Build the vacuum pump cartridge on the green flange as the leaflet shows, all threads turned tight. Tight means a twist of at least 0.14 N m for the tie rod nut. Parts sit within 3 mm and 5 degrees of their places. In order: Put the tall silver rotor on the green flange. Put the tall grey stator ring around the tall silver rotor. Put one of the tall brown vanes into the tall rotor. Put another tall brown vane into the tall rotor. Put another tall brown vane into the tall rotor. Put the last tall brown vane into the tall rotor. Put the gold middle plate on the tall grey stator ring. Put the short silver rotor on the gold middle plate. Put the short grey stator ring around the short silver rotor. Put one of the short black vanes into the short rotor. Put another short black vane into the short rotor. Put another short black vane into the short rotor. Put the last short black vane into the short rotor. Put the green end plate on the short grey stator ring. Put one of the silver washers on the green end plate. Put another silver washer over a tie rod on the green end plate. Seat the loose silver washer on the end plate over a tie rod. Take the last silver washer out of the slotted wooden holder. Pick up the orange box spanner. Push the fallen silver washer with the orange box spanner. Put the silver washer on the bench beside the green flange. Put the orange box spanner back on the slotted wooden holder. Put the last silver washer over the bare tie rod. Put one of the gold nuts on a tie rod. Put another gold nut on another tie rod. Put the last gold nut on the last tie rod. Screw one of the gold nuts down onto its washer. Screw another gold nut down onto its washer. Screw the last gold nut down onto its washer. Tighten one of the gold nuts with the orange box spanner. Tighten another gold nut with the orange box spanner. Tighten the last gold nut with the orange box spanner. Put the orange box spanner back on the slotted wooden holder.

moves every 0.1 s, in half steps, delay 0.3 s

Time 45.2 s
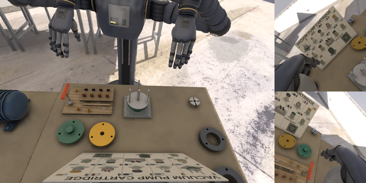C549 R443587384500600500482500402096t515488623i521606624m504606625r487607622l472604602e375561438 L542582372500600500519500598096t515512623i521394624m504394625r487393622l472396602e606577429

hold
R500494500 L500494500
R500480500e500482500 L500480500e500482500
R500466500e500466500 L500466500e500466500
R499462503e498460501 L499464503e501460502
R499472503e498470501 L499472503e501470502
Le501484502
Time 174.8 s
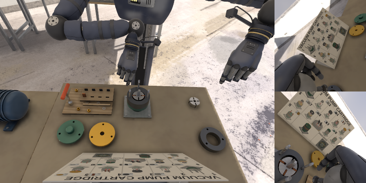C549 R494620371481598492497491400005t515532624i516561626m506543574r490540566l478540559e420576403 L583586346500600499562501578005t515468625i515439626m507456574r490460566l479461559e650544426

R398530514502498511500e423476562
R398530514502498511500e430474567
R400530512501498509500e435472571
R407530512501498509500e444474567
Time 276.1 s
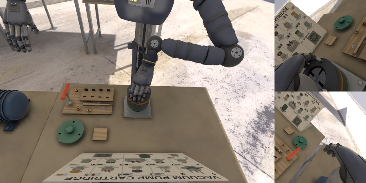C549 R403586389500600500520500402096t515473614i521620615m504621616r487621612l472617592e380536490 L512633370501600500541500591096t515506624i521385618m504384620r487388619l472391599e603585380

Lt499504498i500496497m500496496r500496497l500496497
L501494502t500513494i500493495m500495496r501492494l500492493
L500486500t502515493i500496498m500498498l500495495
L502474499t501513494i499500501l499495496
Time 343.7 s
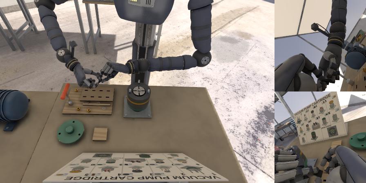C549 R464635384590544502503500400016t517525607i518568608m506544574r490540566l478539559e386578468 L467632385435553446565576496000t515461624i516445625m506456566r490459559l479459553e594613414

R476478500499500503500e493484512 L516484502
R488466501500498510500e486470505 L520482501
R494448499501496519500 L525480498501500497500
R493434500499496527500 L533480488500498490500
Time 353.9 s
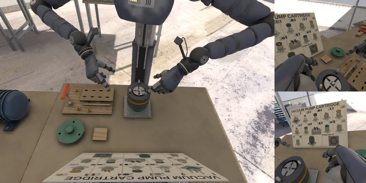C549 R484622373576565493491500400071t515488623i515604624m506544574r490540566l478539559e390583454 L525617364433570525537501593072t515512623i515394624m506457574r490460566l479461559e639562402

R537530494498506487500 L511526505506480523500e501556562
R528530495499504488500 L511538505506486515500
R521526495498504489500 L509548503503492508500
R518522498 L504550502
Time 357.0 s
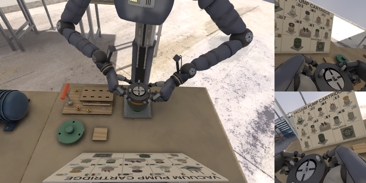C549 R503633369585550487484500401059t513496624i514596626m507544572r491540563l479540557e409604456 L522633366415550513515500599060t514504624i514402625m506457573r490460565l479461559e634586420

Rt506531500i502471501m500500497r499500497l500500498 L491502501t504459497i504539499m500500497r500500497l501499498
Rt506525501i501477502m500500497r499501498l500500498 Lt503466498i503533500m500500497r500500497l500500498
R513500498t506518501i501484502 L488502501t503472500i503526502m500500497r500500497l500500498
Rt507512502i501490502m500500499r500501500 Lt502478501i502520502r500499498l500499498
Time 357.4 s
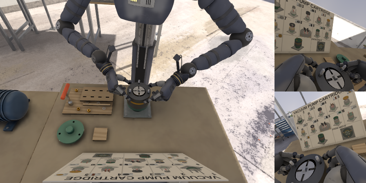C549 R503633369585551487485501401057t512498625i514596626m507544567r490540560l479540554e409604455 L522633366415551513515500599057t514502625i513403625m506457569r490460561l479460555e634586420

Rt507506501i501496501m500500502r500500501l500500501 L488500501t502484501i502513502m500499499l500499500
Ri501496501m500500503r500500502l500500502 L488498501t502491501i502507501m500500501r500499501
R512496499499500498500m500500503r500500503 Lm500500503r500500502l500500502
R512494499t508507502m500500502l501500502 L491496501i503507502r500500503l500501502
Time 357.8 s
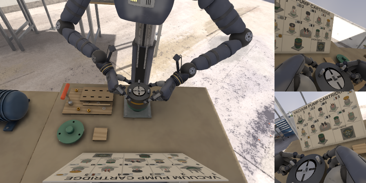C549 R504633369585551487485500401059t512497624i514598626m507544566r490541559l479540554e409604455 L522633366415551512514500599059t513504624i513403625m506456566r490459559l479460553e634586420

R511492498m500500502 L491492501m500500502
R509488499 L491490501m500500502l501500501
R509486499 L491486501l501500501
R507486500 L492484503
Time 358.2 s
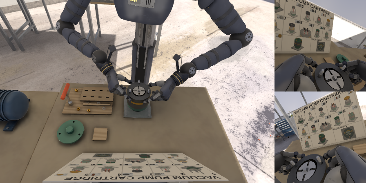C549 R504633369585551488485500401061t511495624i513598626m507544570r490541562l479540556e409604455 L522633366415551513514500599060t512504624i513402625m506456569r490459562l478460556e634586420

R507486500 L494484502t507489502i502509502
R506486498e501498497 L494486502t508488502i502511502
R504488499t507512502i501492502e499498496 Lt508487502i502512502m500500499
Re502500499 Lt507485502i502514502
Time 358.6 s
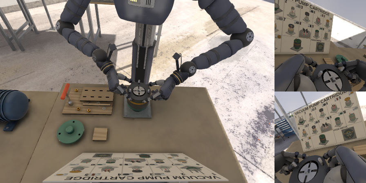C549 R504631369585551487485500401063t513494624i513599625m507544571r490541562l479540556e409604455 L521631366415551513515500599061t510504624i513401625m506456571r490459562l479460556e634585419

Rt506514502i501489502m500500499
R504494499t506515502i502488503 L494492502t507482502i502516502m500500499r500500499l500500499
Rt506516502i502487503r500500499l500500499
Rt506517502i502485503m500500499 Lt508480502i503518502
R504496499t506519502i502484503 L495494503t508478502i503519503m500500499
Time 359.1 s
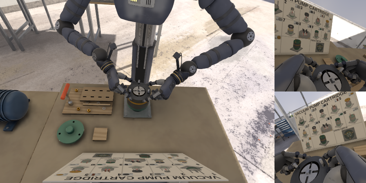C549 R504630369585551487485500401063t514494624i513600625m507544570r490541562l479540556e409604455 L521631366415551513515500599061t511504624i513401625m506456570r490459562l479460556e634585419

R504502499 L495500503t508477502i502520503r499499499
R504508499t505522502i502482503m500500499r500500499 L494504502t508476501i502522502l500499499
R504512499 L494510502
R504516499t503524502i501479503m500500499l500500499 L494514502t507474501i502525502m500500499r500500499
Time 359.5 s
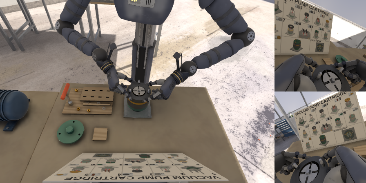C549 R504630369585550487485500401062t514494624i513599626m507544569r490541561l479540555e409604455 L521631366415551513515500599060t512504624i513401625m506456569r490459561l479460556e634585419

R506520498 L494518502t505473501i501526502
R506524498t500526502i500476503m500500499r500501499 L491520501t503472501i501527502r500500499
R509520499t498528501i501475503 L489518502t502470501i501528502m500500499l500500499
R511516498 L487516502t499469500i502530501
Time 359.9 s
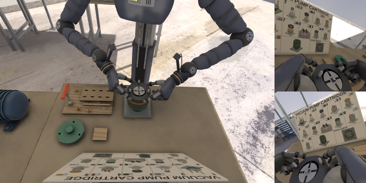C549 R504632369586550487485499401062t519494624i514599626m507544568r490541561l478540555e409604455 L522632366414550513516501599060t517504624i515401625m506456568r490459560l478459555e634585420

R513514498t498531501i502473503m500500499r500500499l501501499 L485512503t499468500i502532501r500500499
R515512497t498532501i502472503 L482510502
R517510496t498533500i502470502m500500499 L481510503t499466500i501534501m500499499
R519508497 L479508505t500464499i502535500r500499499l501500499
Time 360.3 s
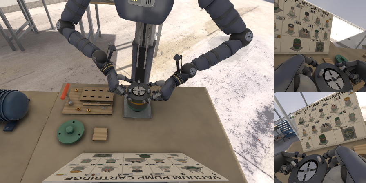C549 R504633369586550487485499401062t519495624i515599626m507544567r490542560l478540554e410604455 L522633366414550513516501599060t517504624i516401625m506456567r490459560l478459554e633586420

R519506497t499536500i502468502m500500499r500500499l500500499 L479508505t500463499i502536500
R518506498t499537500i502467502 L479506505t501462499i502537500m500500499
R518504498t500538500i503465502 L479504505t502461498i503539499r500500499
R518500498t501540499i504464501m500500499 L481502503t503459498i504540499m500500499l500499499
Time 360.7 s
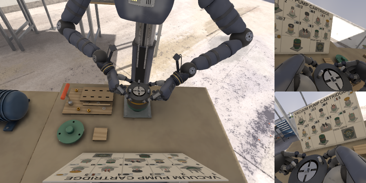C549 R505632369585550487485500401062t516494624i513599626m507544566r490542559l479541553e410604455 L521632366415550513515500599061t515504624i514402625m506455566r490458558l479459553e633586419

R518498498 L482498505
R517496496t502542499i504462501r499501499 L482496505t503457497i504542498m500500499
R516492499t502543498i504461501m500501499l500501499 L482492505t504456497i505543498r500499499
R516490499t503545498i505460500 L483490504t505455497i506544498m500500499
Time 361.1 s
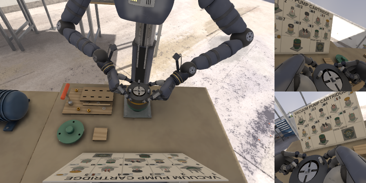C549 R505632369585551487484500401062t514494624i512599625m507544565r490542558l479541553e410604455 L521632366415551513515500599060t513504624i513402625m506455565r490458558l478459552e634585419

Ri506458500r500500499 L483492504t506454496i506545497
Rt505547497i506457500m500500499 Lt507452496i507546497r500500499l500500499
Rt506548497i507456500l500500499 Lt507451495i507547496m500500499
Rt506549496i506454499r500501499
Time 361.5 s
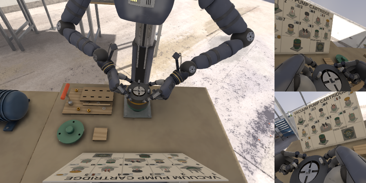C549 R505631368585551487484501401062t512495624i511598625m507545564r490543557l478542552e410605455 L521631366415551513515499599060t510504624i511402625m506455564r490457557l478458552e634585419

hold
hold
R515492497
hold
hold
